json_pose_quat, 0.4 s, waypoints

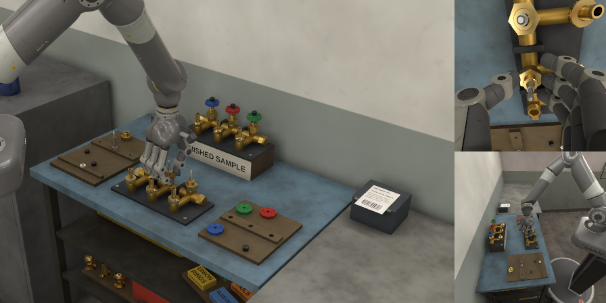R 525 147 70, 0 0 -100, -86 -51 0, 28, tips 0 -26 176, 30 23 178, 0 25 178, -30 23 178. Base. Camera 324 -1283 917, 22 85 -48, 97 -24 2
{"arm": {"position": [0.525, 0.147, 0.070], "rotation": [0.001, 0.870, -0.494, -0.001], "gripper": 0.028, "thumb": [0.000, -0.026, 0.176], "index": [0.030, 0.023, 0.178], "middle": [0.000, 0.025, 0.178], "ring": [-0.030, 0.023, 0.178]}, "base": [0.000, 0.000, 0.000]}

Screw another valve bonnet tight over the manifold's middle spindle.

{"arm": {"position": [0.525, 0.146, 0.070], "rotation": [0.001, 0.843, -0.537, -0.001], "gripper": 0.012, "thumb": [0.000, -0.009, 0.169], "index": [0.030, 0.015, 0.175], "middle": [0.000, 0.016, 0.175], "ring": [-0.030, 0.015, 0.175]}}
